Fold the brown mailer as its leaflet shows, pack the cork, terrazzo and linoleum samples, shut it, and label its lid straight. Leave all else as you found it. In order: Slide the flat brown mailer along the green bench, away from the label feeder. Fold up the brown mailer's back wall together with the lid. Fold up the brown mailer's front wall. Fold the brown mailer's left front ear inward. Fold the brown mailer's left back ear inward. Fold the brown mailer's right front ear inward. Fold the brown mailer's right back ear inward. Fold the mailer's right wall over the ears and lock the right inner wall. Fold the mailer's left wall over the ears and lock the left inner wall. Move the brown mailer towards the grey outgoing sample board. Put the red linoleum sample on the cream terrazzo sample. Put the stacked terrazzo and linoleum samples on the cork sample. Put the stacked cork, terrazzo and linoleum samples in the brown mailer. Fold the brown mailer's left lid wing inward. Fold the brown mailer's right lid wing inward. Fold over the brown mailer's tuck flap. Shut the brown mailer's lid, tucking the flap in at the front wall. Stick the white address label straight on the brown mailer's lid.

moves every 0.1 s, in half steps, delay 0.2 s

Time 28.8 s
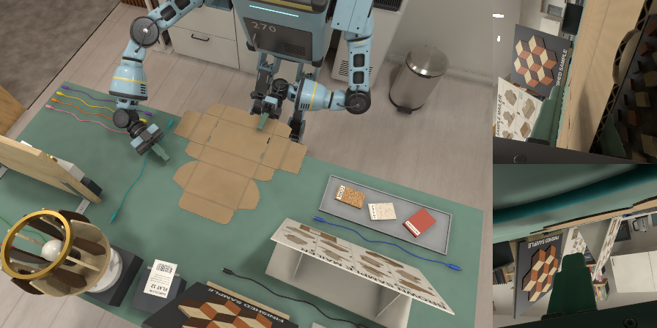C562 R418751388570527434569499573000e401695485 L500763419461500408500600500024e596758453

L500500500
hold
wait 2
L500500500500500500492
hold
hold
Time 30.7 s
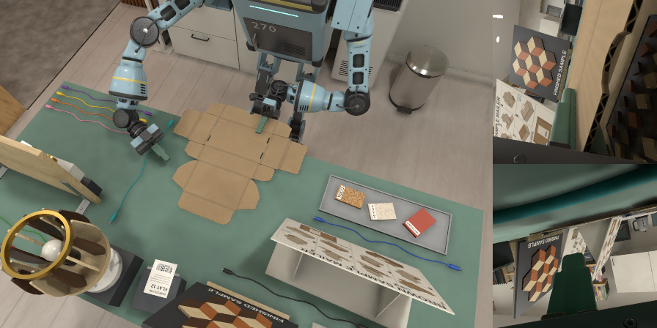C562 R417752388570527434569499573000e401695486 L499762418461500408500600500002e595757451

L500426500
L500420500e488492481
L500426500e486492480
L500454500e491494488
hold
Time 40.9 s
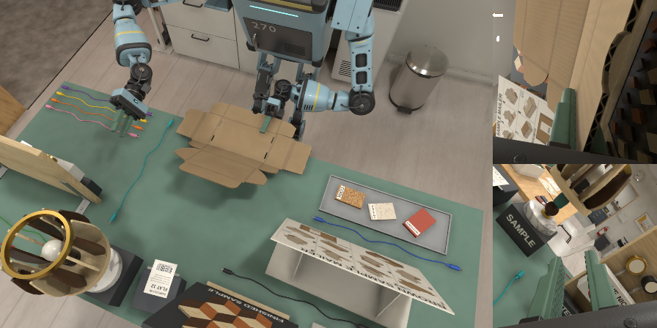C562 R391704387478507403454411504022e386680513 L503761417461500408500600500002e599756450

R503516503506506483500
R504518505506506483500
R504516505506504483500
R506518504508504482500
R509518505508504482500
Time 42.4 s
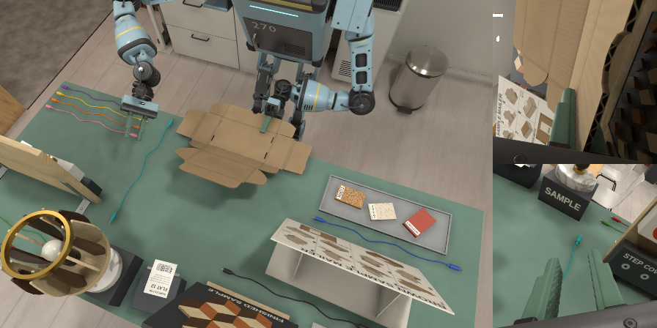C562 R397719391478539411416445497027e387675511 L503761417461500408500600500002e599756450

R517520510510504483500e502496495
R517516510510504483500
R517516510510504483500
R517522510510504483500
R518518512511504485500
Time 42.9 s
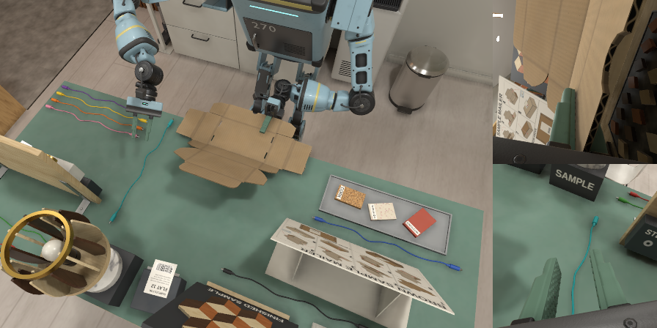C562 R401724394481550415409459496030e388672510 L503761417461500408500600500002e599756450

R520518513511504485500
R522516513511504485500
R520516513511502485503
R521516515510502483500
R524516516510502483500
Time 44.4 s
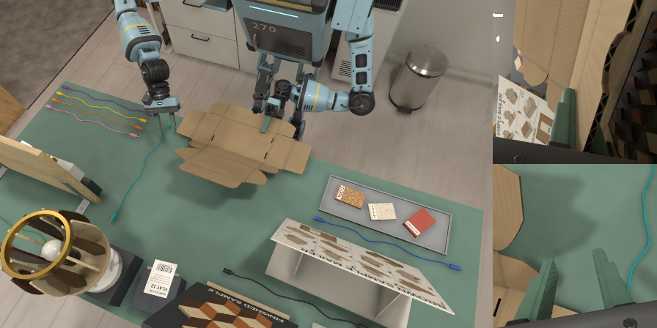C562 R420737406505579439400505497036e389669508 L503761417461500408500600500002e599757450

R530508520514500486500e501498497
R529508525514500486500e502494499
R529504525514498486500
R532504526516498485503
R541508538523496482500
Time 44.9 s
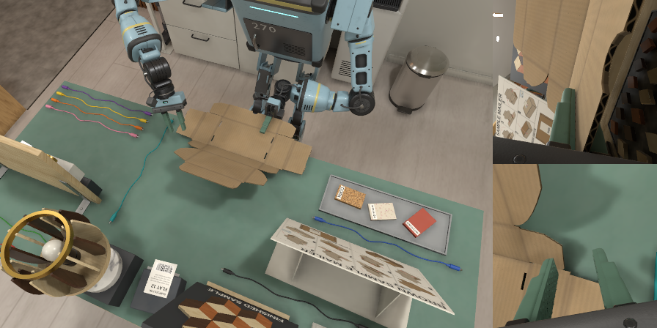C562 R428740412516585449402518499036e389669508 L503761417461500408500600500002e599756450

R552500548526494479500
R558498554529494475500
R555500551527494476500e499508498
R534502532517496484500e501500497
Re501500497
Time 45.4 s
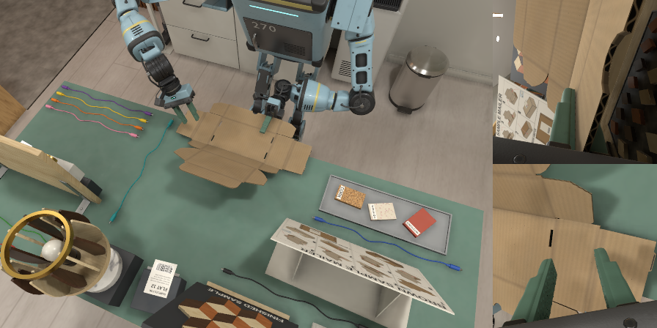C562 R440740424534589469407536501039e389671508 L503761417461500408500600500002e599756450

hold
hold
hold
R500498500
L500502500
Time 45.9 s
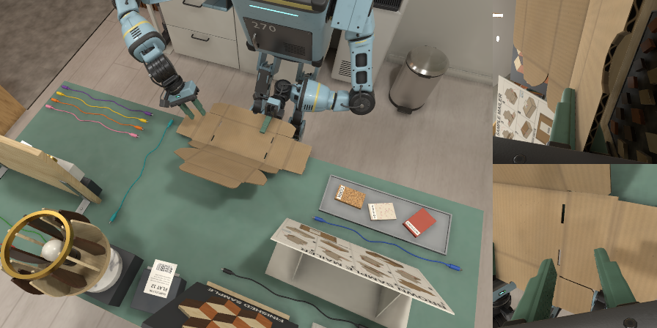C562 R445741428540588477409542502039e389671507 L503761417461500408500600500002e599756450

L500506500
L500510500
L500512500
L500512500
L500510500
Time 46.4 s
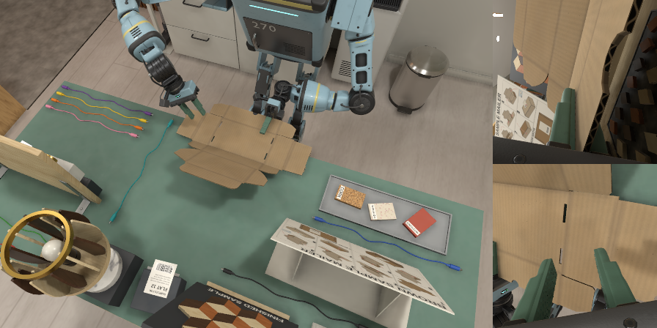C562 R445740428540588476409542502039e389671507 L503762417461500408500600500002e599756451

L500510500
L498512501
L500498500
L500498500
hold
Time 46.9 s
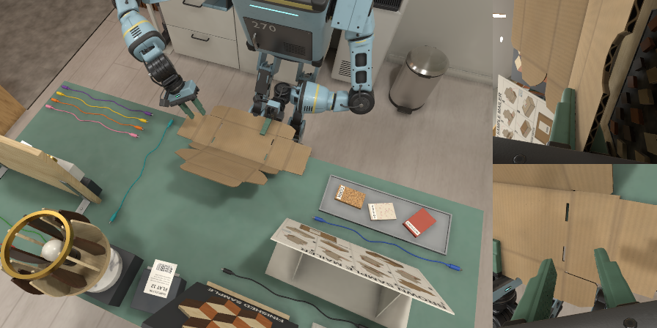C562 R445740428540588476409542502039e389671507 L503764417461498408500600498002e598756451

hold
hold
hold
R525516486503502514500 L498500501
R550530474507506527500
R563536468506506532500
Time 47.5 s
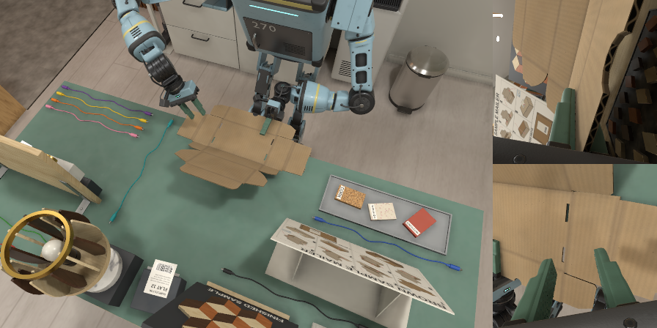C562 R445741427539589476409541503039e389671507 L503764417461500408500600500002e599756451

R561536469506506532500e576466399
R558536468509506533500
R555538470508506531500
R547556477506506526500
R533566485503504518500
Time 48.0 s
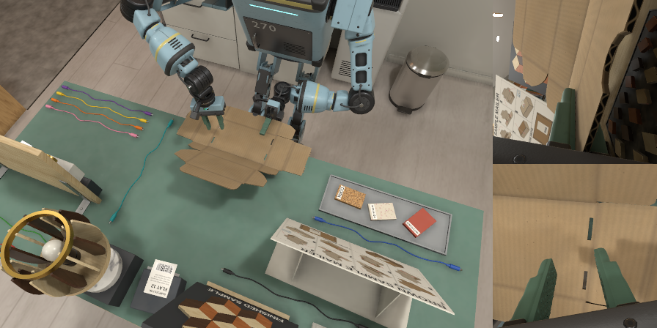C562 R461751419510598482401512510039e407663482 L502764417461500408500600500002e598756451

R517554493
R504534499e516514485
R499526498500500500500e508510493
R497534499
R497536499
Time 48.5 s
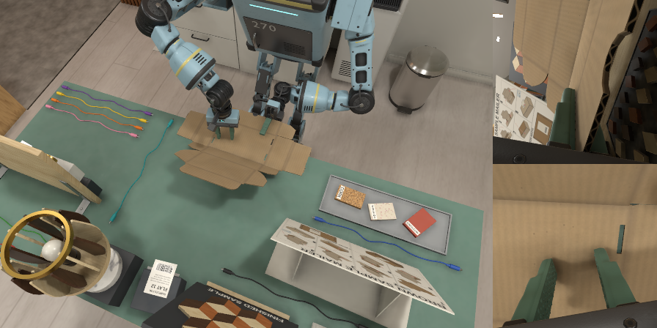C562 R468762416498599484401500512039e420667469 L503764417461500408501600500002e598756451

hold
hold
R497530499 L505500513501500502522
R497524499 L512498530501500502535
R497524499 L526488559
L530474565503500501521e521508526
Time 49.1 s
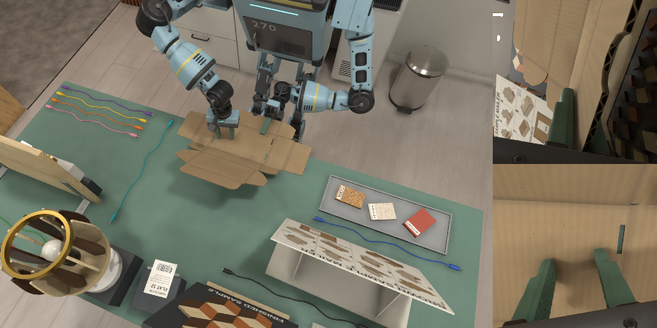C562 R468762416499599485401500512039e420667469 L503764419461500408500600500012e598756452

L521454548509500496500e512504513
L509434516519502493500e501500497
L496436484526508490500e494492479
L487448468527512487500e490486463
L482462460526514485500
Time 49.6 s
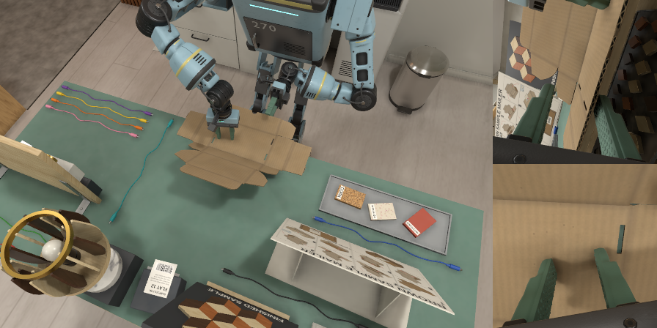C562 R468762416498599485401500512039e420667469 L508753430460512409505599511041e602758456

L478474457526514485500
L478488455528512484500
L478496455527512483500
L478504457527510483500
L480510456529510480500
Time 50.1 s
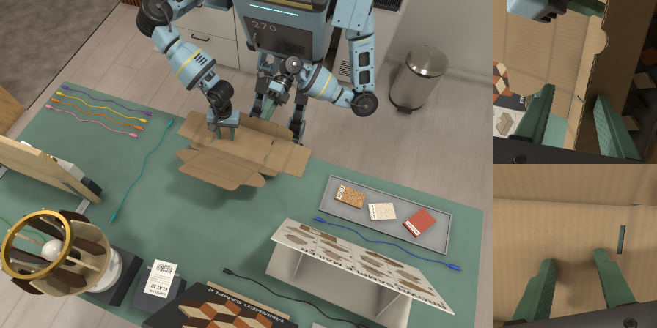C562 R468762416498599484401500513039e420667469 L504746420453542422521591536041e598753445

L479516459530510479500
L479518459529508480500
L482524460528508478500
L487522467527508481500
L507496486522504502500
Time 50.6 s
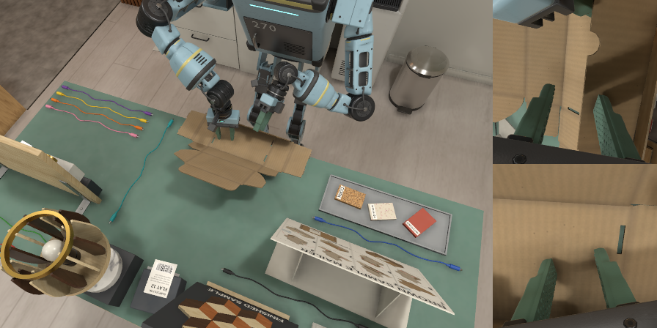C562 R468762416498599484401500513039e420667469 L499748411457569442540572556041e590748435

L528468506517500521496
L543462517519494527500
L545468516522488523496
L539484512525480514500
L534496510527476504495
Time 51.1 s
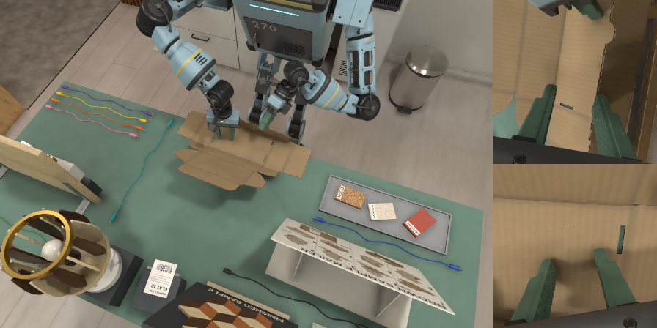C562 R468762416498599484401500514039e420667469 L504742412449575457535563569033e593746434

L530502510528476500500
L530506510529476497495e501494491
L529508508528476495500e507482480
L528508506527478493496e509480479
L527508509528478495500e510480483
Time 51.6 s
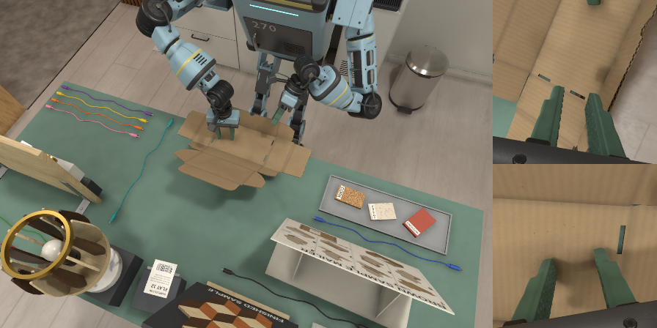C562 R468762416498599484401500514039e420667469 L514741416455582466515545588023e596747436

L525506509528476495495e513480484
L527506509528476495500e515480483
L527506509528478495486e518482486
L527506509528478495500e519482488
L525504509526476496500e521480487
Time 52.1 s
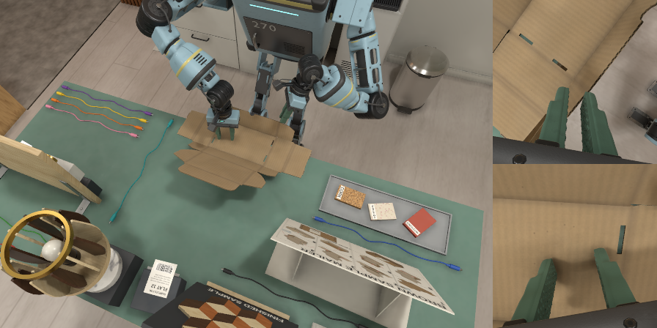C562 R468762416498599484401500514039e420667469 L522743419464591480495520598007e599742431

L526506511527476493500e526480490
L526506511528478495500e527478491
L525504509528478495500e531476492
L523504510526480496500e530478494
L513502506516486498500e520486496
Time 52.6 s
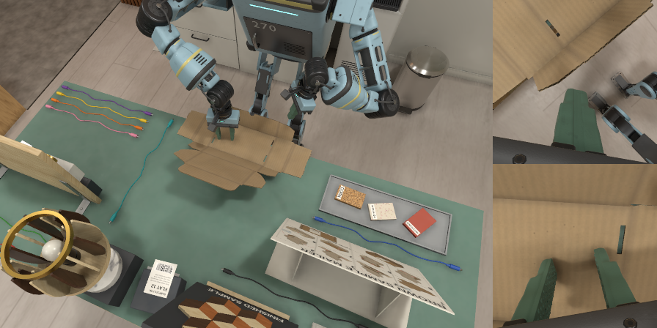C562 R468762416498599484401500514039e420667469 L529743423471596497474495596000e606736428

hold
hold
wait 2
L499502496
L498502494
hold
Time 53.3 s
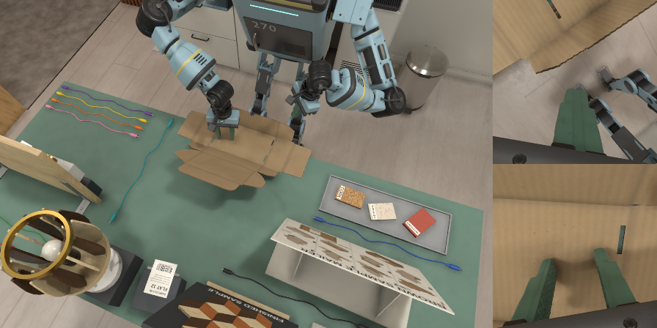C562 R468762416498599484401500513039e420667469 L531744424472596504466486593000e610733427

L499502496
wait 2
L498546494500502500500e531490507
L497582488e549480509
L490566465504496499500e522484500
L478524440507488497500
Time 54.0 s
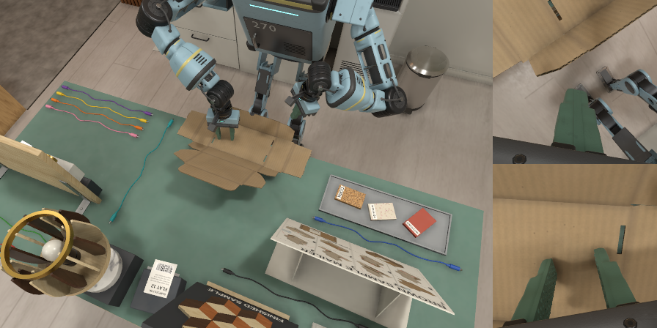C562 R468762416498599484401500513039e420667469 L531747423472596504466486593000e613733428

L467494434511478496500
L460480443515472494500
L451476459516468496500e445480464
L445480477516468498500e450478466
L442486495514468499500
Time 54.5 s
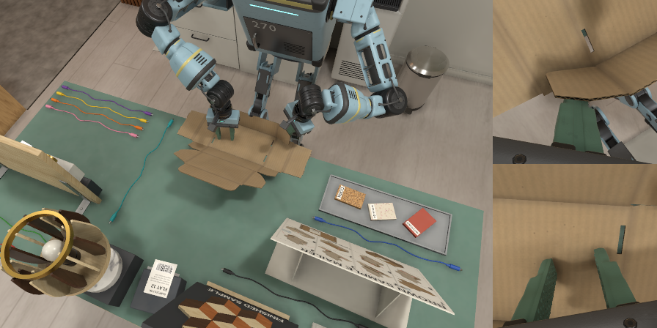C562 R468762416498599484401500513039e420667469 L525753410474596508453480586000e607730424

L440492511515468500500
L448500525516468502500
L457508539518468501500
L470518555516468502500
L483518561515470505500
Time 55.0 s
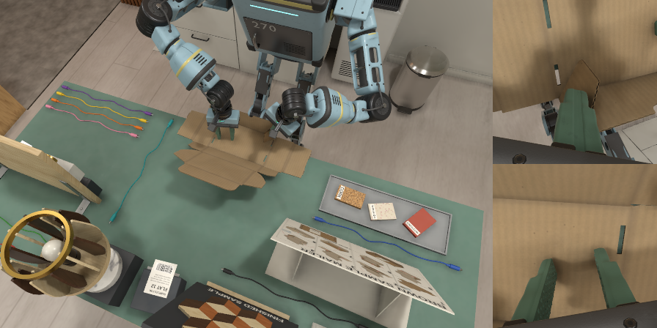C562 R468762416498599484401500513039e420667469 L510750411472595515429469564000e594729419

L504476533511482506500
L519432494508492510500e530462477
L525436454508494514500e546452475
L523466424510494520500
L519500406512492523500
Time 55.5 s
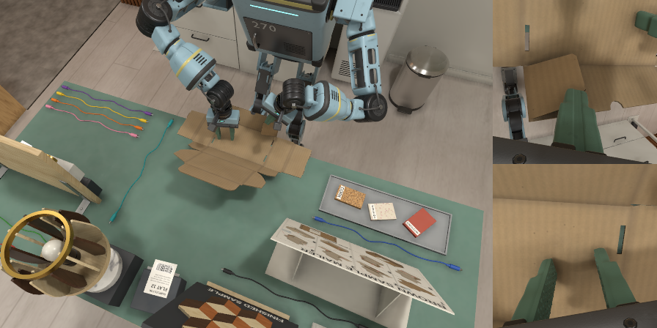C562 R468762416498599484401500513039e420667469 L508745420463591519420459543000e595731421

L516522399512492523500
L512530396512492523500
L512530396510492524500e496518512
L513530398510490524500
L512530400512490523500
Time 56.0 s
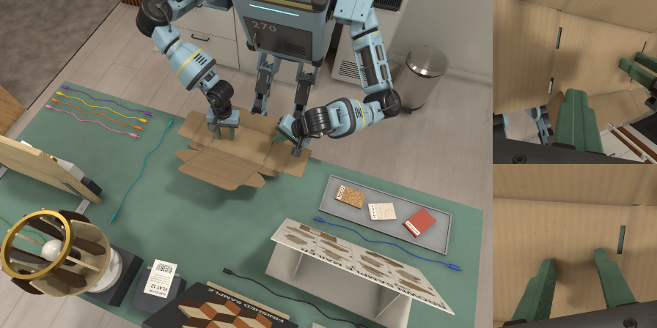C562 R468762416498599484401500513039e420667469 L514744397444579524428439533000e604730422

L506536401511492522500
L497546406507494519500
L477562425503496512500
L463570446
L471550471499498498500
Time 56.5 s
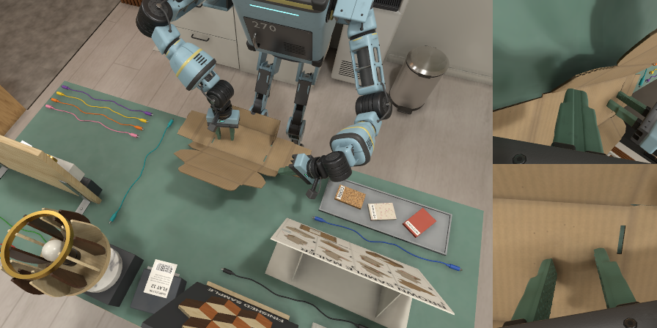C562 R468762416498599484401500513039e420667469 L517754370427563526441422521000e596731421

L487520488
hold
hold
L480500519
L470486542499498498500
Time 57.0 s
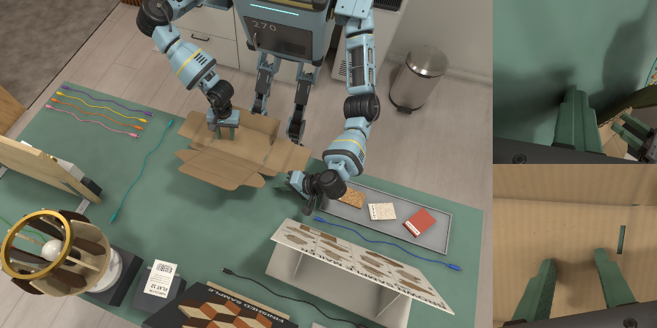C562 R468762416498599484401500513039e420668469 L513762363425561526443420520000e586729418

L480466553506492498500
L505454550513484495500
L504462543518478491500
L496470534520476490500
L486476529522476491500
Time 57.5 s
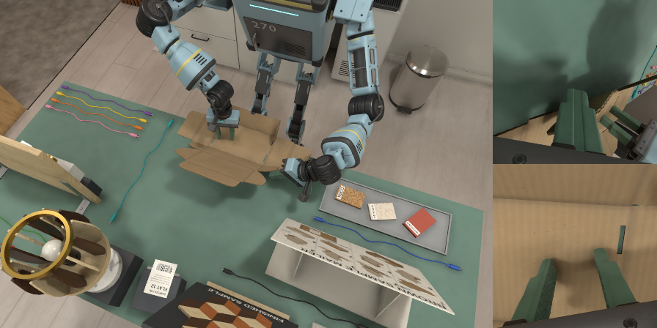C562 R468762416498599484401500513039e420667469 L510756373425562524439422512000e593734423

L478482526522474491500
L469488525522474491500
L465492525522474491500
L461500520520476490500
L458506514520476490500
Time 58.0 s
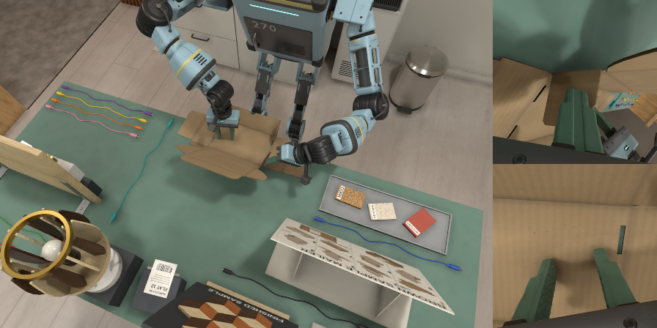C562 R468762416498599484401500513039e420667469 L506750382426565517433428482000e597736425

L458512508522474491500
L462516502522474491500
L466520496522474489500
L469520493520474490500
L475522491520474490500e477498496
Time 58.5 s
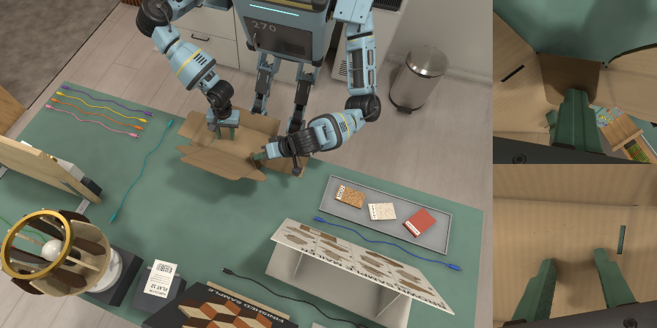C562 R468762416498599484401500513039e420667469 L495751386428569513435441453000e590738425

L484518487520476490500e483494494
L516486487511486496500
L549452487506496500513
L555442491512498504500
L542450498521498509522
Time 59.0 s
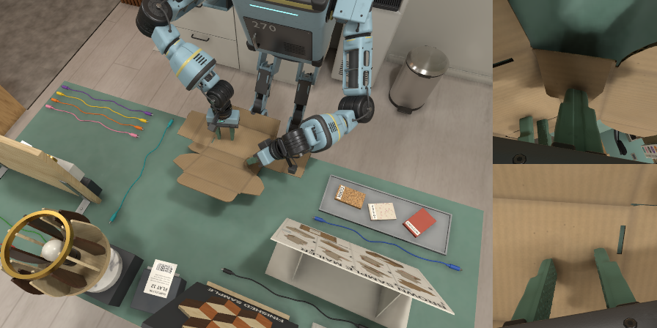C562 R468762416498599484401500513039e420667469 L492753384432572510443455431000e585737424

L521470504529496512500
L507484506531496513514
L499492509533496513500
L495494509534496514514
L493496509532496515500
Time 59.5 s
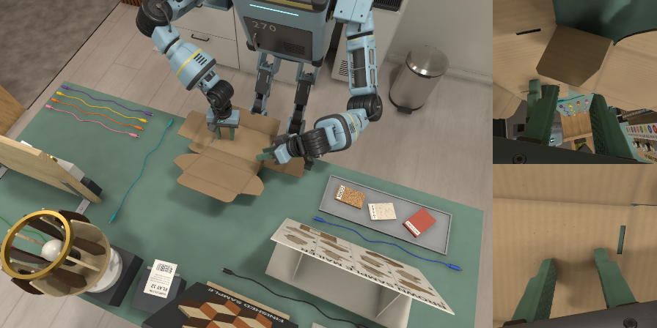C562 R468762416498599484401500513039e420667469 L501742384425563521449465421039e591736424

L494496507531496513514
L496496506533496513500
L496494506534496514514
L496496506534496514500
L494496507531496513515
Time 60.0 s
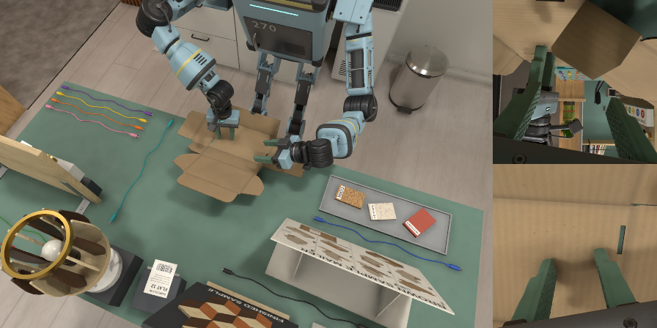C562 R468762416498599484401500513039e420667469 L500740387417544534456485412067e589739427

L494494507531494513500
L496494506533494513514
L498494505532496515500
L497494503529496514500
L498498501518498508500
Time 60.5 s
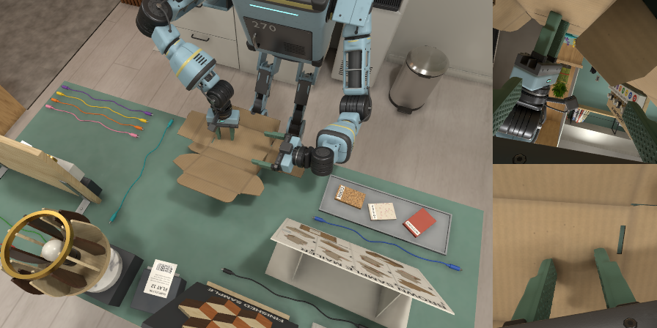C562 R468762416498599484401500513039e420667469 L499738389411520540461508408108e586744431

hold
L497502497502500499500
hold
L499502498
L499504496
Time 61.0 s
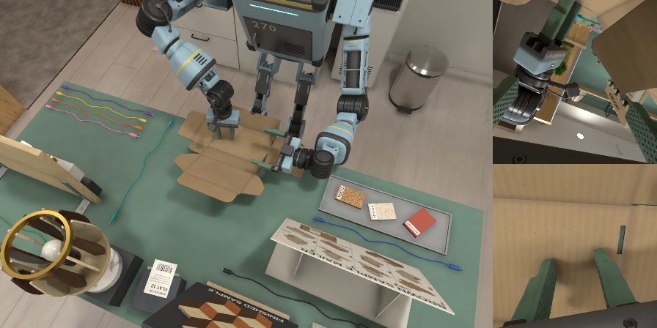C562 R468762416498599484401500513039e420667469 L499737390409508540461518409108e585746434

L495518493506500498500
L489532489509500496500
L487538490513500495500
L492534497512500493500
L503520512
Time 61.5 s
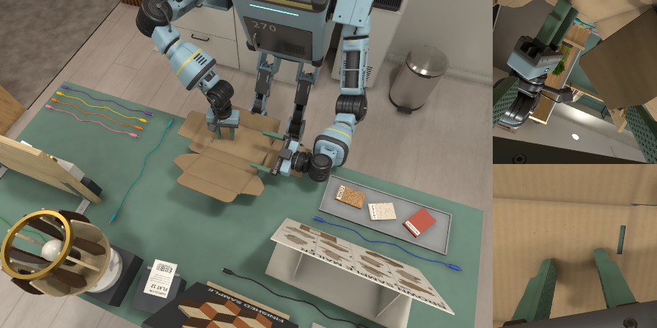C562 R468762416498599484401500513039e420667469 L498741389409508541462523410108e584746433

L510506526498500501500
L516500535493500503500
L517504538493500503500
L517508538496502501500
L517510538
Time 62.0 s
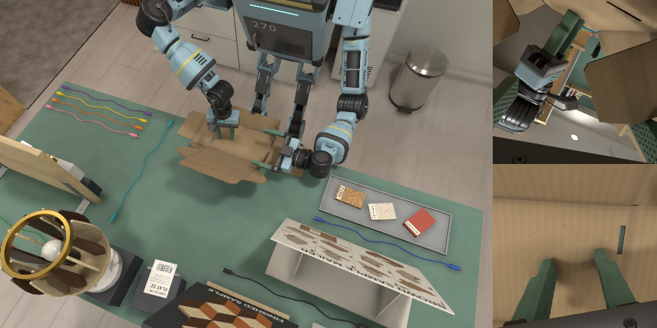C562 R468762416498599484401500513039e420667469 L499743394409508540462522410109e586749437

L517512538507500495500
L516516535510500494500
L511520522504502499500
L503522507491502504500
L498524501485502506500
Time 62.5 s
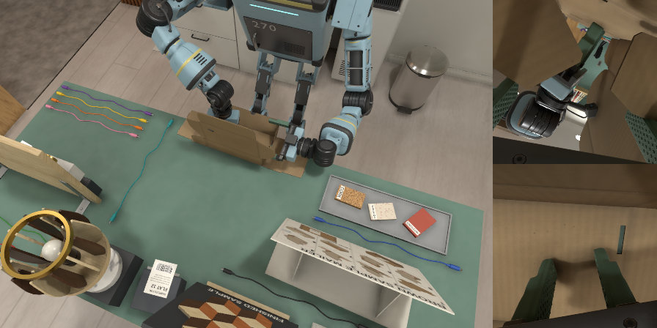C562 R468762416498599484401500513039e420667469 L504743404409508541462520410108e593754445

L497522499487502505491
L496520495494502502500
L494520491499502498488
L494522491
L496522491497500499491
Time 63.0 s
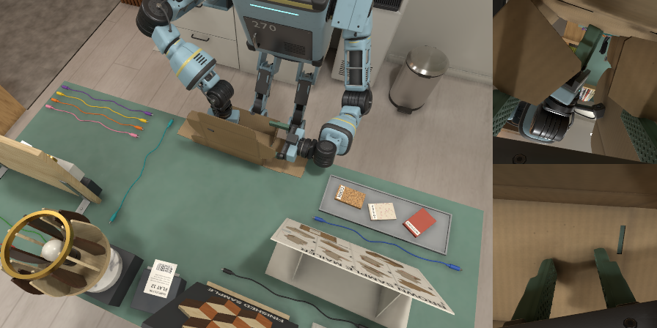C562 R468762416498599484401500513039e420667469 L504745404409507541460508409092e593755446

L496524489494500500500
L494524490490500502491
L494526490488500503500
L494524491488500503500
L495526493491500499500
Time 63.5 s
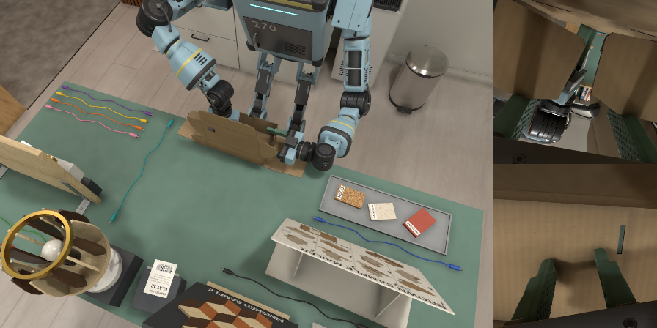C562 R468762416498599484401500513039e420667469 L503746402409507541459503409070e591754445

hold
hold
L499526503
R496516501
R496480501
R496438501500500500500e493460516
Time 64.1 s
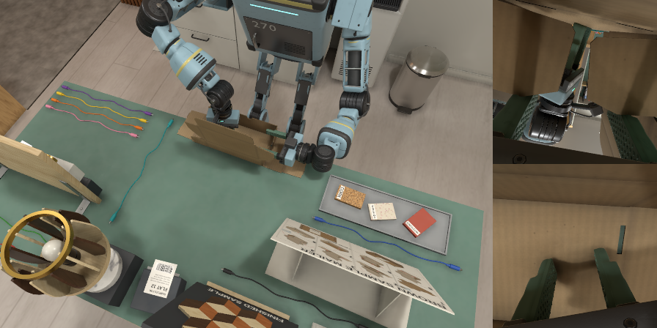C562 R468762416498599484401500513039e420667469 L502745401409507541459498409069e590753443

R498404501499502498500e489440526
R496404510502504495486e481444533
R486438545504512488500
R477470576505518481479
R473490595507520475500
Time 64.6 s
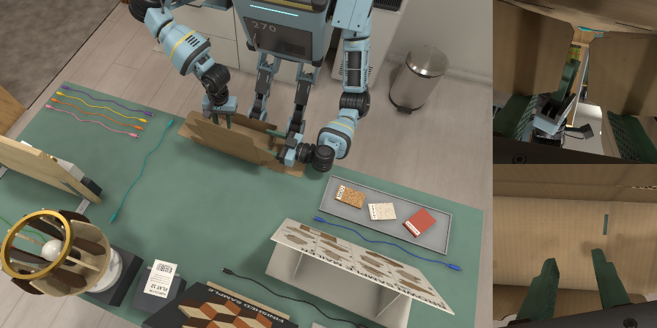C562 R467743418500599485401503516027e417657474 L502745400409507541459498409070e590754443

R473496595507522475487
R473500595507522475500e431512592
R475500589507520475500e439514595
R485500555507512484500
R497502519504504494500
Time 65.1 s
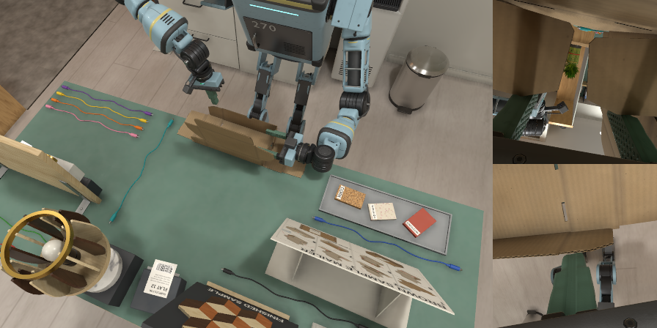C562 R459740444519597488409522536000e398657496 L502745400409507541459498409070e590753443

R501502497
L499526503499500498500
hold
hold
hold
R499502496
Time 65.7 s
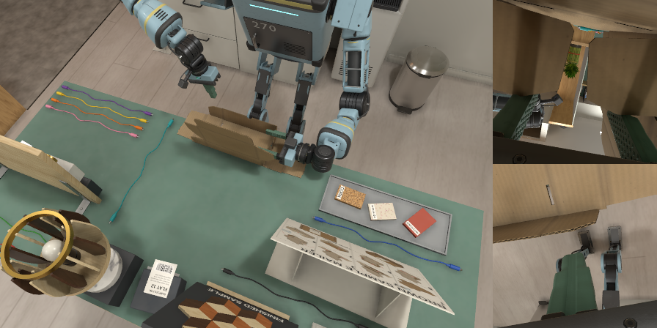C562 R458740449524597489412526539000e393658504 L502745400409507541459498409070e590753443

R498504494 L500526504
hold
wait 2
R498540501
R497574497e491554484 Le503504507
R484560470499500496500e492558486
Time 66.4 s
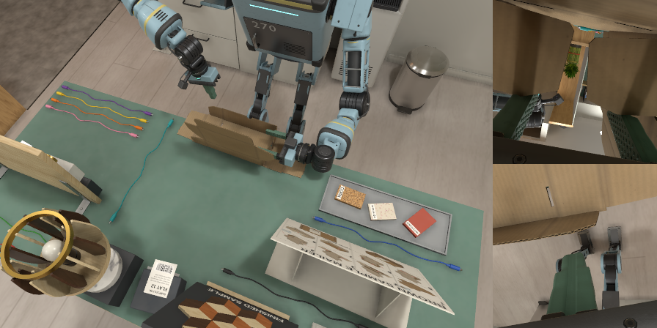C562 R458740448524597490412526539000e394659504 L502745400409507541459498409070e590753443

R473528438497502493500e500534485
R487506419496502491500
R515498412494500490500
R546498428494500490500
R571500450493500488500
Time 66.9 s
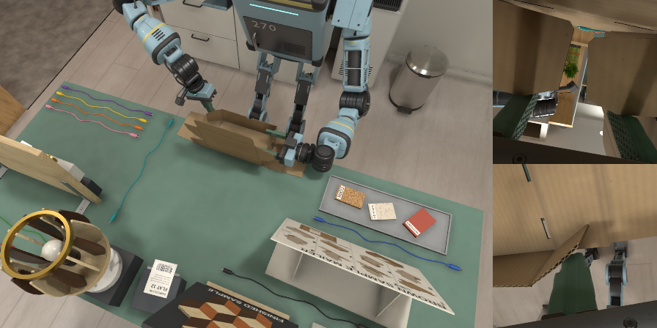C562 R455751438528595488413531539000e394669499 L502745400409507540459498409069e590753444

R584502488493500488500e526502462
R578506518496500491500
R549504519498500494500
R516502507
hold
